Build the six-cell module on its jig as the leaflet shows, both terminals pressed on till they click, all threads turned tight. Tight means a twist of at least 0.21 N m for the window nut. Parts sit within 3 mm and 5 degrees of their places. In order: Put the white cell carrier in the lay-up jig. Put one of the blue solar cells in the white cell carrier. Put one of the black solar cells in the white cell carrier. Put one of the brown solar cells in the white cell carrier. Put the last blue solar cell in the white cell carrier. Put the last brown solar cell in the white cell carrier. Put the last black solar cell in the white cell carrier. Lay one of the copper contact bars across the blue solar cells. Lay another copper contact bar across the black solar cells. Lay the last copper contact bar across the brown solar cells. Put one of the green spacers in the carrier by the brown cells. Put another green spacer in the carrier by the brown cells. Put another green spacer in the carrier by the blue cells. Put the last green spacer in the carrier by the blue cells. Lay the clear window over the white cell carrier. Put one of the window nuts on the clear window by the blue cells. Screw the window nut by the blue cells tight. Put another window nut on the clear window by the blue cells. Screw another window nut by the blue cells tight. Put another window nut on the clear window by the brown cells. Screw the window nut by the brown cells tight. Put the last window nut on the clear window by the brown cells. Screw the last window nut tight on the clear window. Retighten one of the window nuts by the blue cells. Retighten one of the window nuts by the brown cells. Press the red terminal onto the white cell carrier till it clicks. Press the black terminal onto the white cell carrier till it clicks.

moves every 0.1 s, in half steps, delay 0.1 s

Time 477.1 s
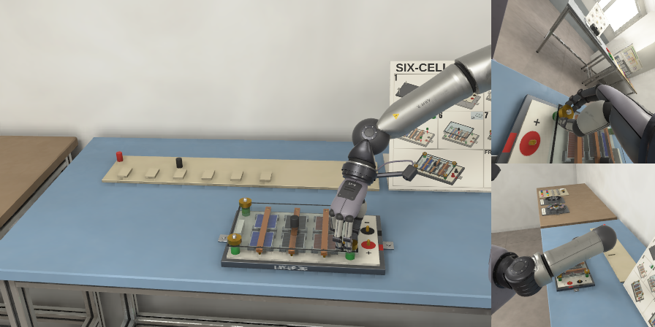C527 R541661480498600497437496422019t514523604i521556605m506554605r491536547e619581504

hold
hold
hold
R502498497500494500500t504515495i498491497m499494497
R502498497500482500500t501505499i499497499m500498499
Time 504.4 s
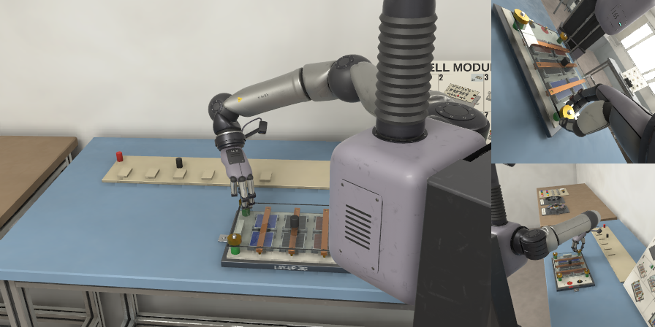C527 R492661523501600497520497402020t512524604i520556605m505556605r492534549e547593518

R501496496500518500500
R501496496500518500500t504523491i498489497m499487495
R501496496500516500500t505524491r500501499
R501496496500518500500t505526489i498488496m499486494
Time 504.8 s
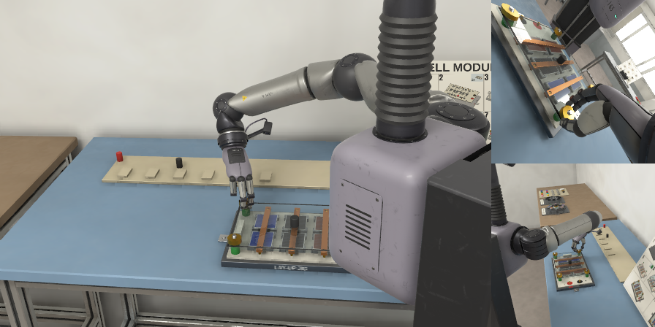C527 R493661523501600497511497401019t511524604i520556605m505555605r492535548e550593519

R501496496500518500500t506529487i498486495m500486494
R501496496500518500500t506530486r499501499
R501496496500516500500t507530486i498486495
R501496496500516500500
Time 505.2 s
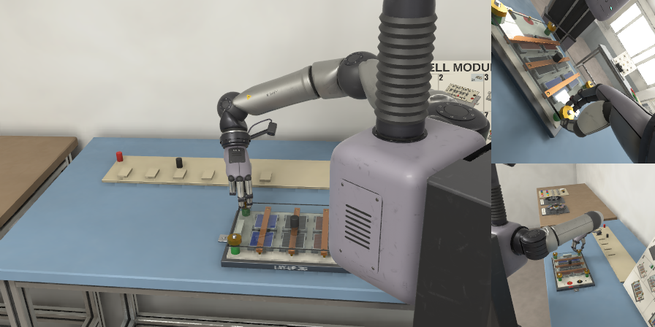C527 R492661523500600497502497400018t510525604i520556605m505554605r491536547e552593520

R501496496500518500500
R501496496500518500500
R501496496500518500500
R501496496500518500500t510530486
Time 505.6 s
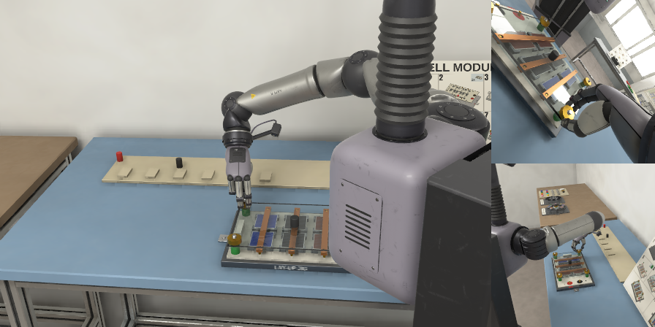C527 R493661523500600496491496400018t509525603i520555604m505554605r491536546e554592520

R501496496502516501500
R501496496502512501500
hold
R501496496500504500500
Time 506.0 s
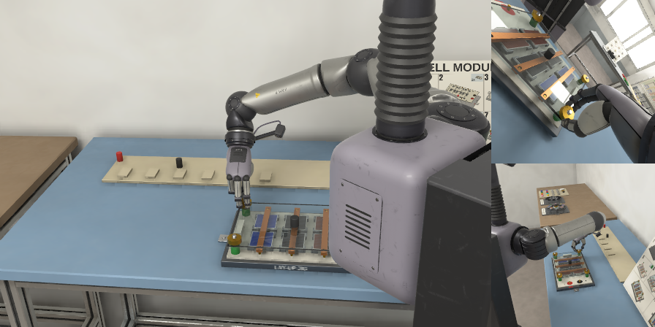C527 R492661523499600497486497401017t509525603i520555604m505554605r491536546e556592521

Rt512530486i497486495m499486493
hold
hold
R501496496500492500500t507516495i499493498m501493498
R501496496500482500500t499500500i501500500m501500500
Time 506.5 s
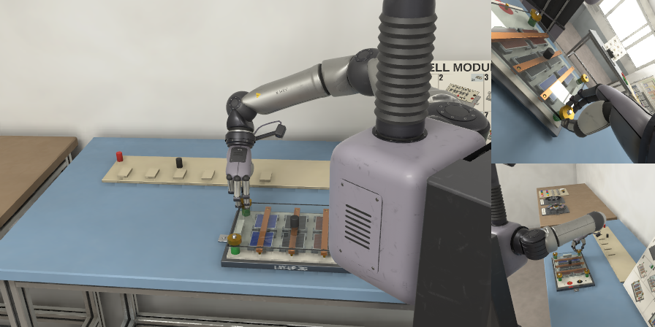C527 R492661523500600497485497401017t509525604i520555604m504554604r491536546e556592521

R502496497500458500500t500499500i501501500m501502500
R501498498500436500500t500498500i500503500m500503500
R501498498500414500500t501498499i500504500m500504500
R499500497500402500500t502495500i500505500m500505500r500499502
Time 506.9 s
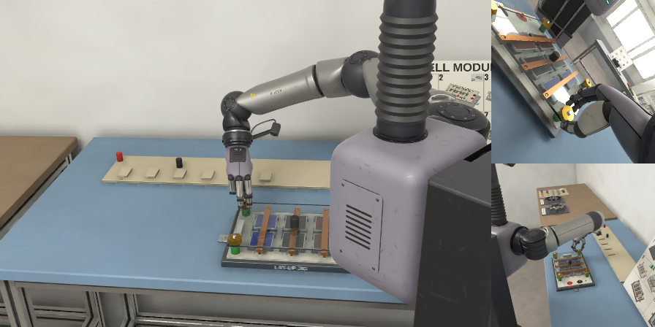C527 R493660523500600496508496400024t508522604i520558605m505557605r491536546e549593519

R498500496501394498500t503495500m500505500r500499504
R498498496501396498500t503497501i499501501m501502501r500499504
R499498497501422498500r501499505
Rm500499500r501499504
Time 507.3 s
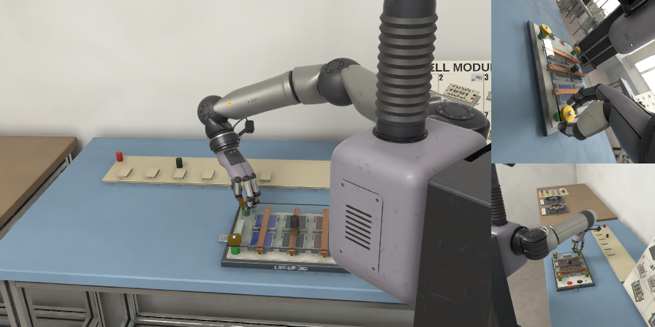C527 R493661523502600497559496419032t511517604i520562605m505562605r491535550e538594514

Rt501500500r500499504
R499498497500494500500
hold
R499498497r500500501
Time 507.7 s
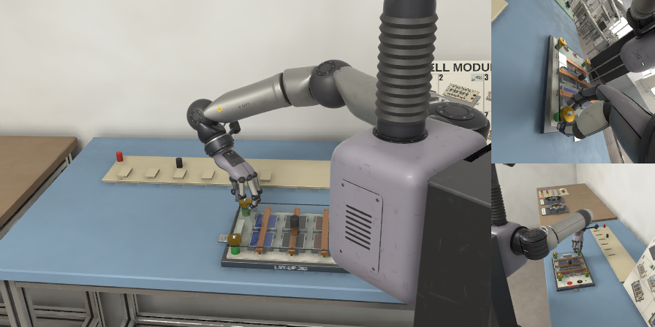C527 R493661523503600497569496428032t512517604i520561606m505561605r491534555e537594513

hold
hold
hold
R501498498
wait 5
R501498496t500505500i500494500m501495500
hold
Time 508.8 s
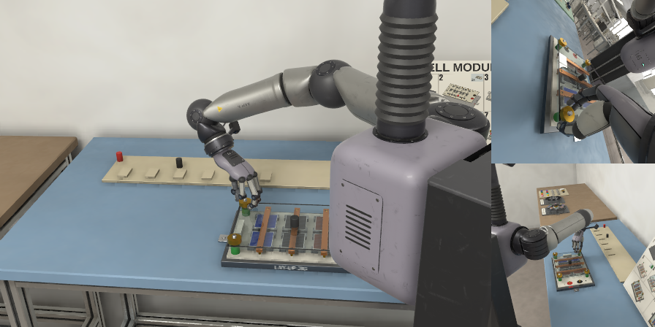C527 R493661523503600497569496428031t512517604i520561606m505561605r491534556e537594513

Ri500494500m500495500
Rt500499500i500494500m500495500
Rt500505499i500497499m500497499
R499498497t502518495i499491497m500492497r500500498
R498498499502506501500t503530489i498486495m499488494
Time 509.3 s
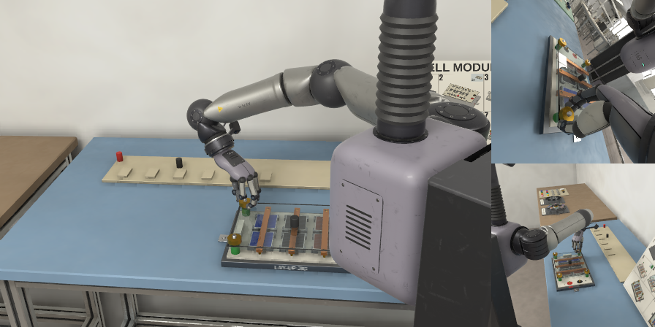C527 R493660523503600497569496428022t512520604i520554606m506555605r491534556e537594513

R499498497502510501500t504533486i498484494m499486493r500500497
R499498497500514500500i497483493m499485493
R501498496500516500500i497482493r500500498
R501498496500518500500m499485493r500500498
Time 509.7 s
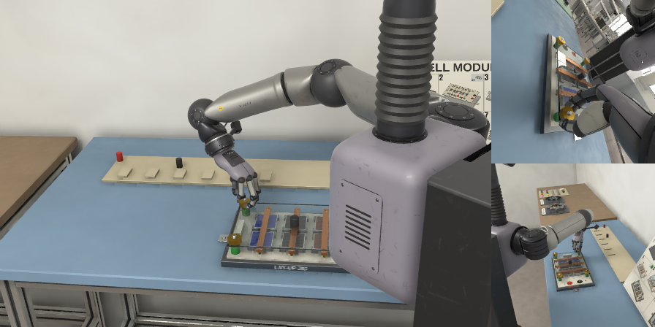C527 R493661523502600498566497425019t511523604i520554605m505554605r491534552e538594514

R499498494500518500500r500500498
R499498494500518500500
R499498494500518500500t508532486r500501498
R499498494500518500500
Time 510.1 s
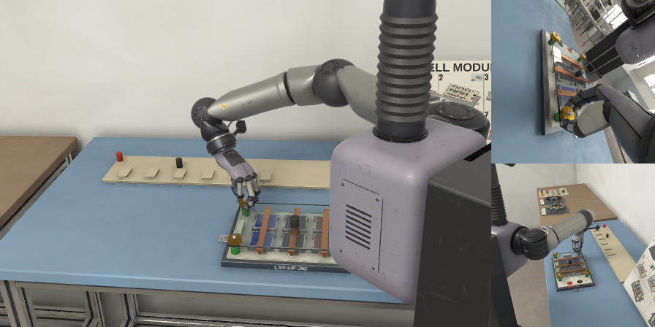C527 R493661523502600497558497419018t509523604i520553605m504554605r491534550e540594515

R499498494500518500500
R499498494500518500500t509532486r500501498
R499498494500518500500
R497498493500518500500
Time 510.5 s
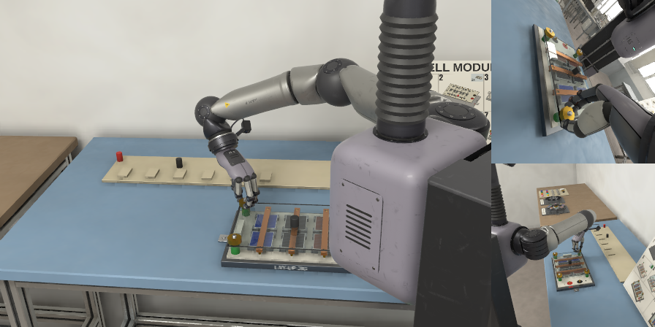C527 R493661523502600497550497414018t508523604i520553605m504554605r491535548e541594515

R497498493500518500500
R497498493500518500500t511532485
R498498496500518500500
R498498496500518500500
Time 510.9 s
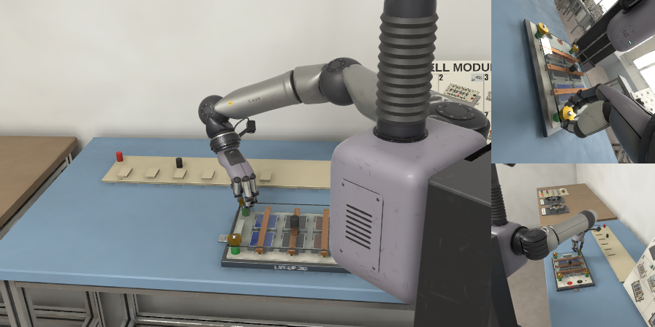C527 R493661523502600497542497409018t508523604i521553605m504554605r491536547e543594516

R498498496500518500500t512532485
hold
hold
hold
